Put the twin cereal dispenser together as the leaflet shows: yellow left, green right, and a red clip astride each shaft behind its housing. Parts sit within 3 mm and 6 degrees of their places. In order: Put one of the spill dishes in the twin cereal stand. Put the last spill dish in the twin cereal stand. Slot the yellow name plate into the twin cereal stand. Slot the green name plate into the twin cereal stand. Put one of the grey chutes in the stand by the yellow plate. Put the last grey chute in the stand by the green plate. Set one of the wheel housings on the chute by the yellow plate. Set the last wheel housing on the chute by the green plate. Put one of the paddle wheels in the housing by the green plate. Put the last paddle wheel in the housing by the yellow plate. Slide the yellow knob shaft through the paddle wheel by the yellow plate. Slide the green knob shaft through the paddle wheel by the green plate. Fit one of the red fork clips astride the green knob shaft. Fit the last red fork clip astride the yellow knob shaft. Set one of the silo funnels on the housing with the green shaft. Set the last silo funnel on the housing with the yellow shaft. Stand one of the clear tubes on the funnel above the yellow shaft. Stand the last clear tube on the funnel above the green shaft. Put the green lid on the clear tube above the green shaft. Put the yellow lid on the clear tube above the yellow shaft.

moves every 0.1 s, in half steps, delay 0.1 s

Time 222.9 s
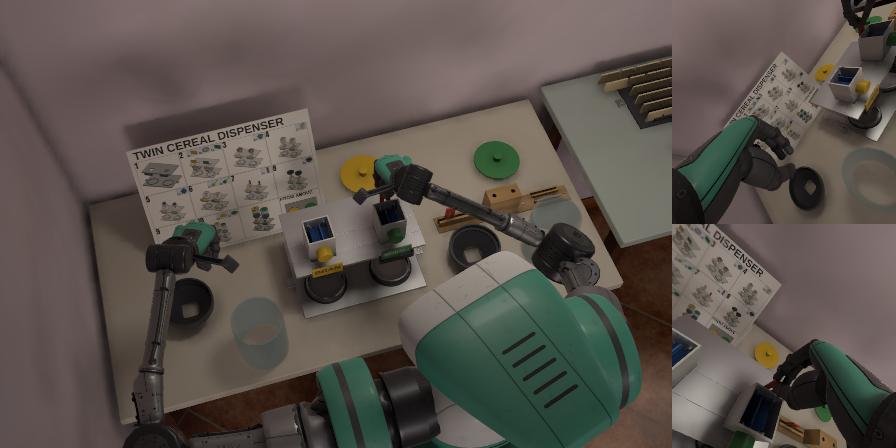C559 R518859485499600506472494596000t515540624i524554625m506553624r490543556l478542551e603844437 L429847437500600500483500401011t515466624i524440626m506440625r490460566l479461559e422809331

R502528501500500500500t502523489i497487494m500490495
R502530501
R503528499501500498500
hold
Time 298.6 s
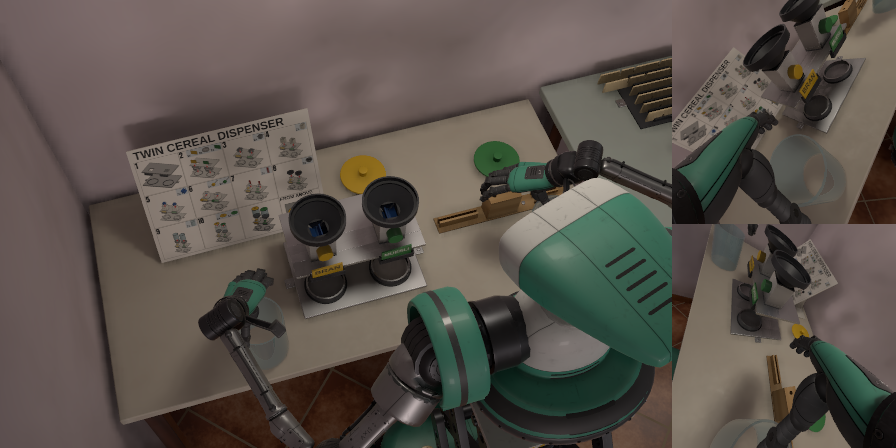C559 R590870482501600499405501532096t515470613i522623613m504624615r487624610l471618591e690841445 L450878421501600500475500403096t515528614i521378614m504378615r487377611l471382591e489852335

L500500500e523550547
Le524546550
Le520536544
hold
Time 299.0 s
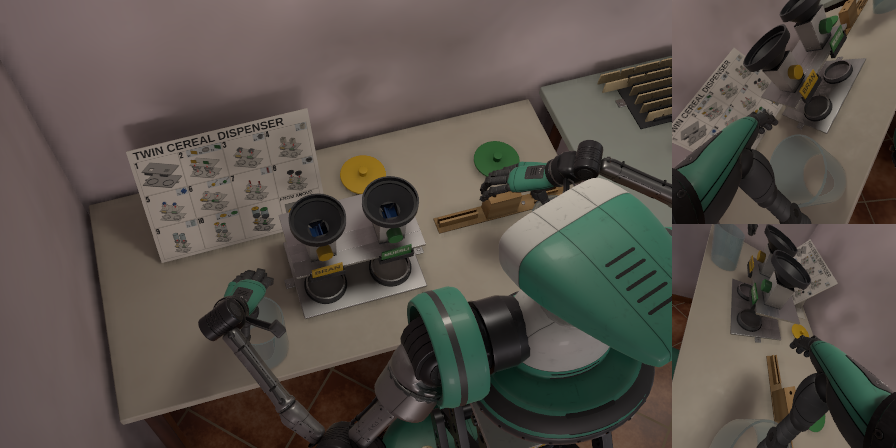C559 R590870482500600499405501532096t515470613i522623613m504624615r487624610l471618591e690841445 L450878422501600501475501403096t515528614i521378614m504378615r487377611l471382591e494863345

hold
hold
L503512499
L503524499499500502500
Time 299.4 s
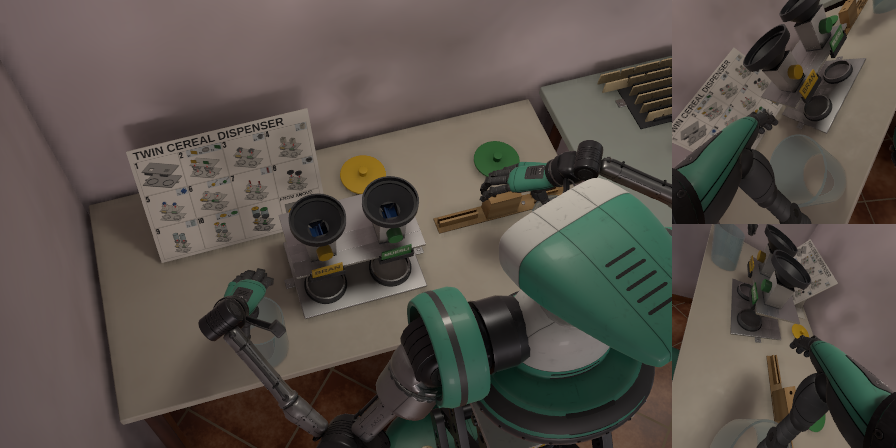C559 R590870482501600499405501532096t515470613i522623613m504624615r487624610l471618591e690841445 L450878421501600500474501403096t515528614i521378614m504378615r487377611l471382591e495865348

L501530498
L501528498
L501524498
L500518500
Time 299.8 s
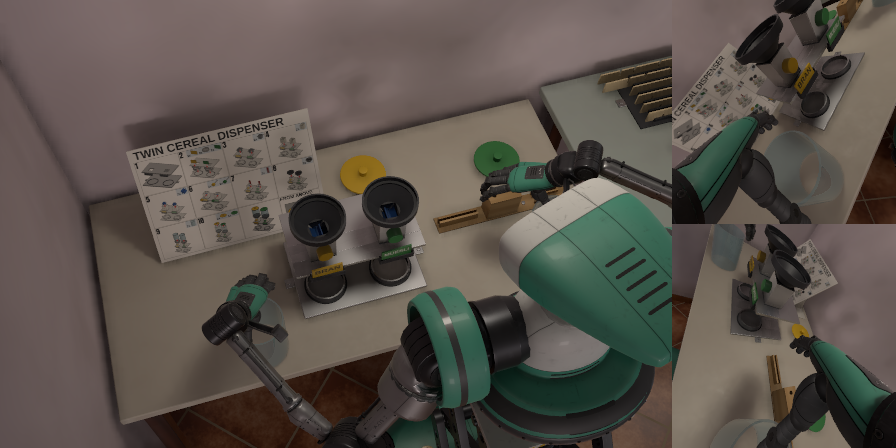C559 R590870482501600499405501532096t515470613i522623613m504624615r487624610l471618591e690841445 L451884421500600500474500403096t515528614i521378614m504378615r487377611l471382591e498866347

hold
L500502500
Lt501497502i500502502m500503502r500502502l500502502
Lt501492505i500508506m500508506r500508506l501507506
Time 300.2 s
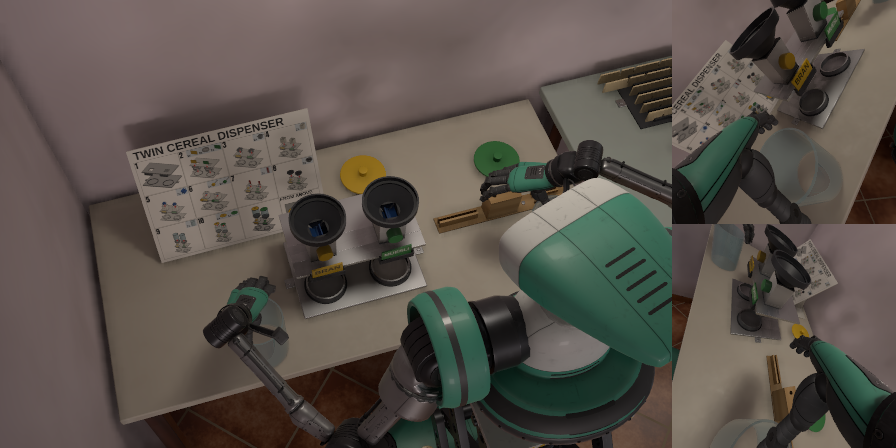C559 R590870482501600499405501532096t515470613i522623613m504624615r487624610l471618591e690841445 L450886421500600500474500403096t515528614i521378614m504378615r487377611l471382591e499867347

Lt500488507i500512508m500512508r500512508l501511509
Li500513508m500512507r500512508l500511508
Lt500495503i500513506m500513505r500512505l500510507
Lt500499501i500513503m500512502r500513502l500509506
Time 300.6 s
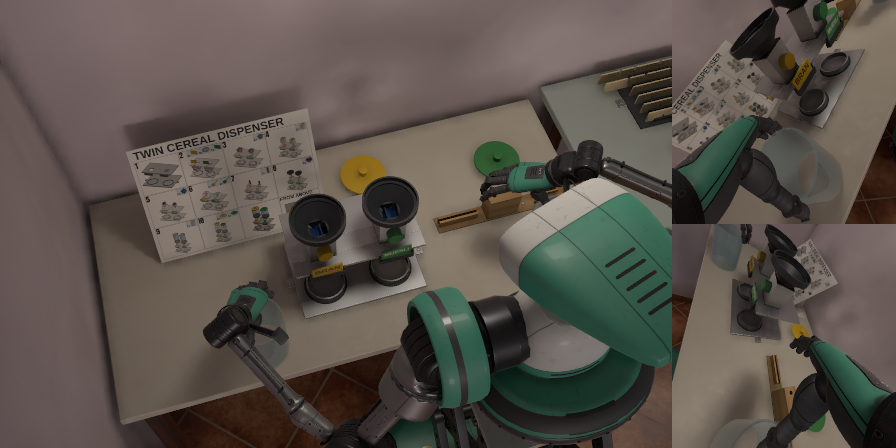C559 R590870482501600499405501532096t515470613i522623613m504624615r487624610l471618591e690841445 L450886421500600500475500403096t515517620i521390622m504391624r488390620l472394601e499867347

Lt500504497i500503501m500498499r500504501l500503502
Lt500493501i500502501m500497499
Lt500481504i500503501m500501500
Li500507502
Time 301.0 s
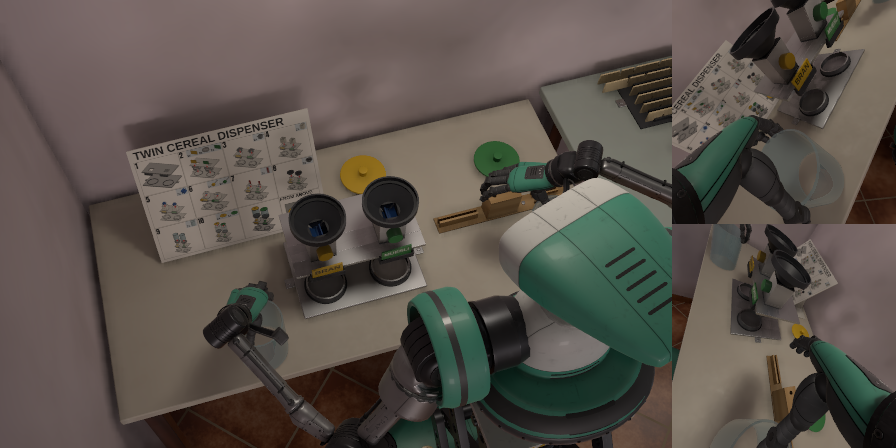C559 R590870482501600499405501532096t515470613i522623613m504624615r487624610l471618591e690841445 L450886421500600500475500403096t515518619i521394624m504393624r487396622l472398604e499867347

Lt500486504i500514504m500507502r500503500l500501501
Lt500486503i500516505m500509502r500504500l500502501
Lr500503501
Lt499484503i499514504r500502500
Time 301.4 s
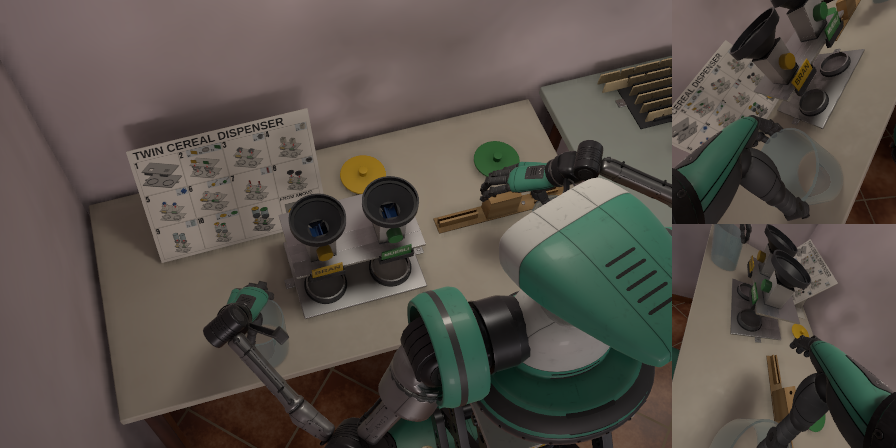C559 R590870482500600499405501532096t515470613i522623613m504624615r487624610l471618591e690841445 L451886421500600500474500403096t516515621i521393624m504394625r487398622l472401605e498867347

hold
L500498500
L502482501
L501460503
L504432506
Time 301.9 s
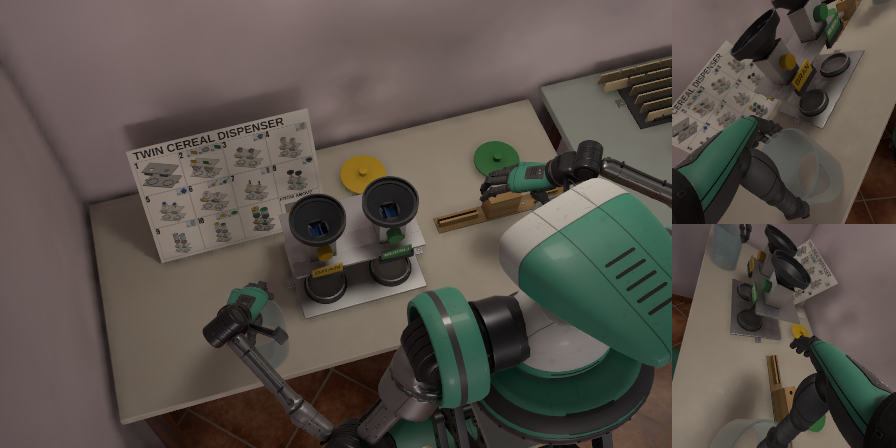C559 R590870482501600499405501532096t515470613i522623613m504624615r487624610l471618591e690841445 L451885421500600500475500403096t515515621i521393624m504394625r487398621l472402606e498867347

L508412508500498500500i500514504m500507501r501503501e463476504
L514400513e452460495
L516394518502500501500e443446486
L519392521e442448497
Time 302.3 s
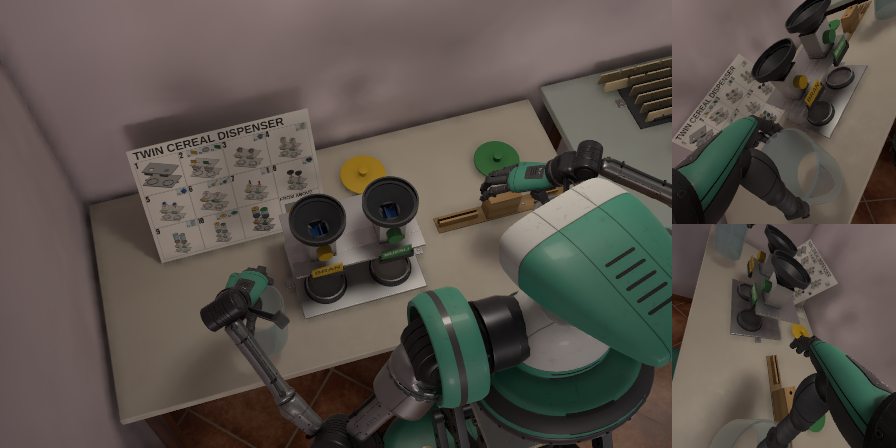C559 R590870482501600499405501532096t515470613i522623613m504624615r487624610l471618591e690841445 L452868423500600500475500403096t515515621i521393624m504394625r487398622l472402605e491861347

L520394519503500499500e444444504
L522392520e446438505
L524394521503500499500t498484503r500502500e448438515
L525394524503500497500e452442525
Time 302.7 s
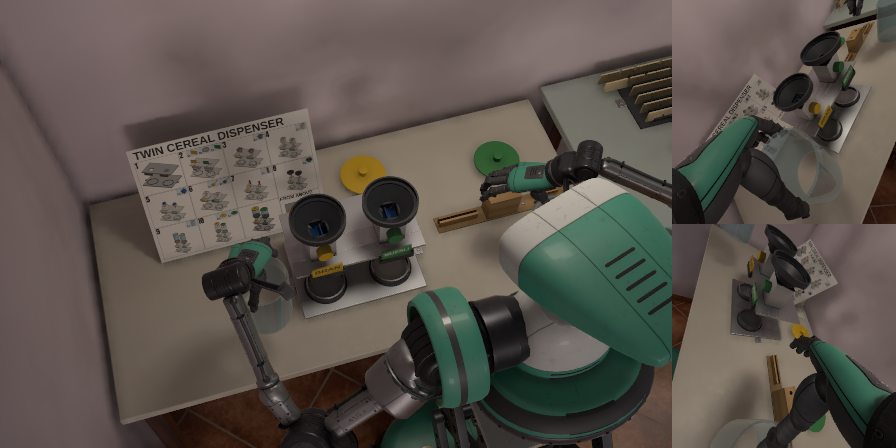C559 R590870482501600499405501532096t515470613i522623613m504624615r487624610l471618591e690841445 L456845427500600501475501403096t515515621i521393624m504394625r488398622l472401605e478849347

L528396527503500497500e454438526
L532400531504500500500
L540408539504500500500
L549422554505500498500
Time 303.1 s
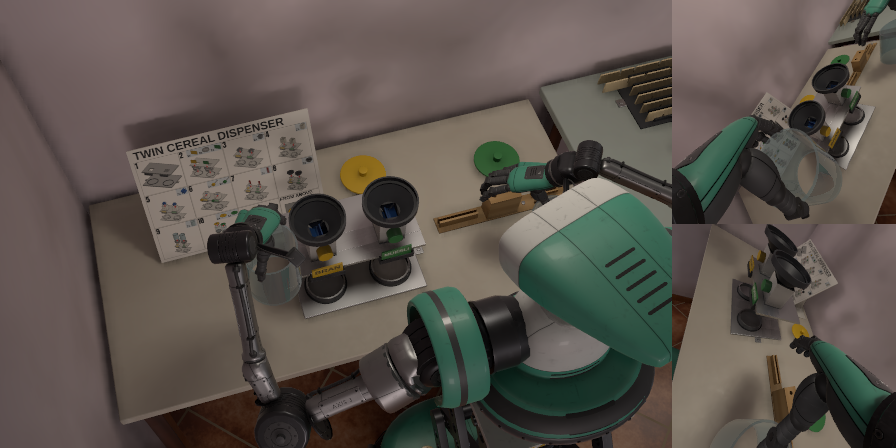C559 R590870482501600499405501532096t515470613i522623613m504624615r487624610l471618591e690841445 L462823433501600504475504403096t515515621i521393624m504394625r487398622l472401605e468835353

L555438565507500499500t498484503i499513504m501507501r501503501
L558460577507500499500
L557480585507500499500
L551500583
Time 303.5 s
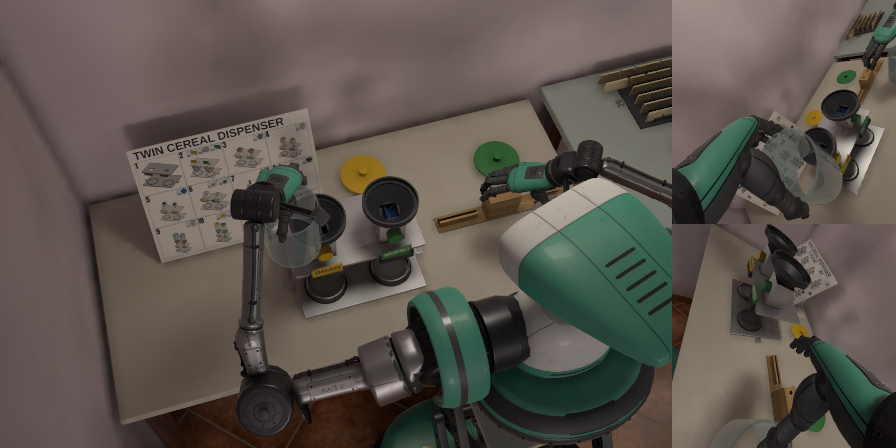C559 R590870482501600499405501532096t515470613i522623613m504624615r487624610l471618591e690841445 L474810447501600507475507404096t515515621i521393624m504394625r488398622l472401605e462817357

L542514575504500500500
L526526550
L513530525
L503522508
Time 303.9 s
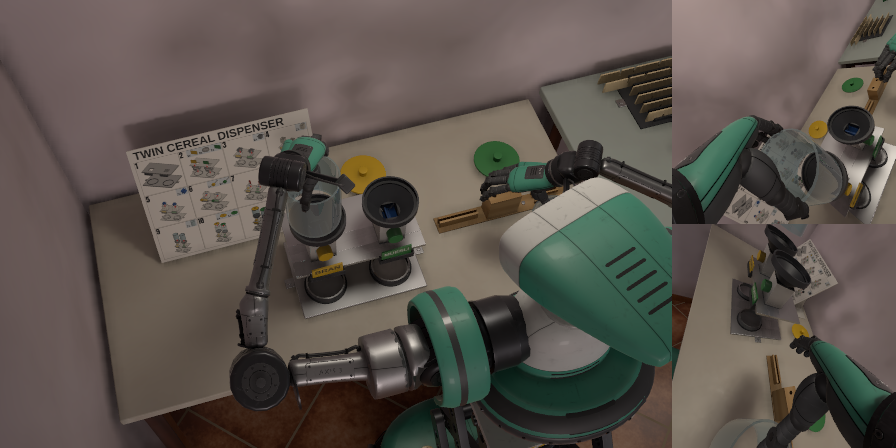C559 R590870482501600499405501532096t515470613i522623613m504624615r487624610l471618591e690841445 L483812462501600509475509404096t515515621i521393624m505394625r488398622l472401605e461801360

L499508502503500499500
hold
hold
hold
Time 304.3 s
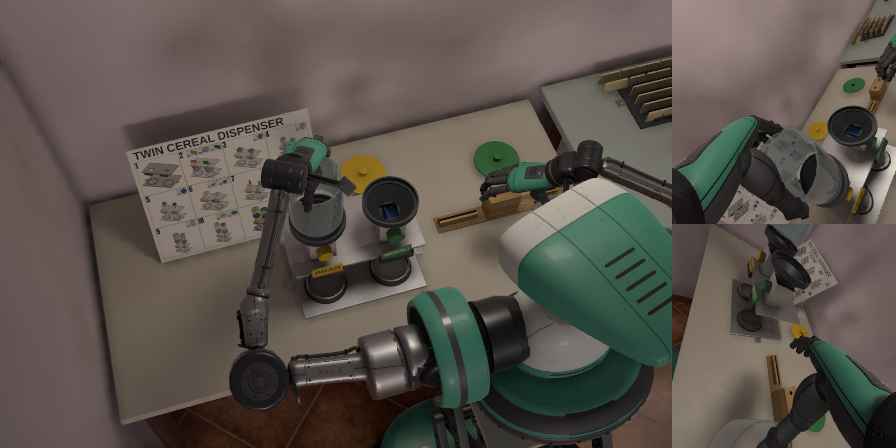C559 R590870482501600499405501532096t515470613i522623613m504624615r487624610l471618591e690841445 L483815463502599510475510404096t515515621i521393624m505394625r488398622l472401605e461802360

L501504498
L501508498
L500510500503500499500t500484503i499512504m500506501
L502510501
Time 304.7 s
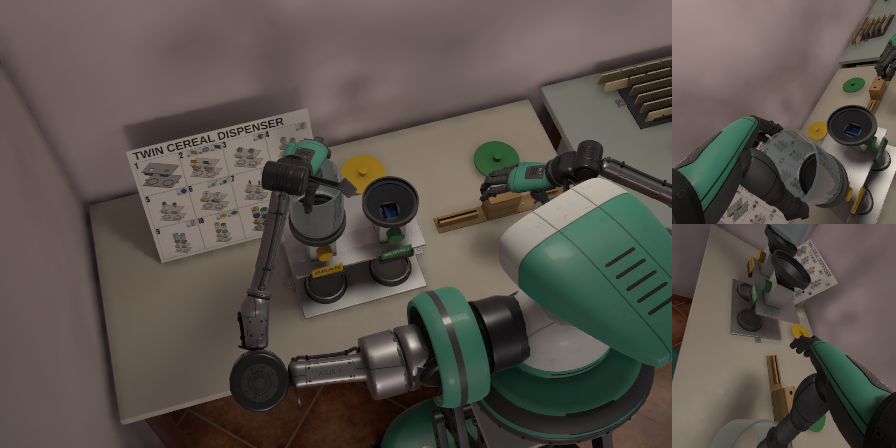C559 R590870482501600499405501532096t515470613i522623613m504624615r487624610l471618591e690841445 L483816463502599510475511404096t515515621i521393624m505394625r488398622l472401605e461803360

L503510499
L502508496
L501506494
L499502493
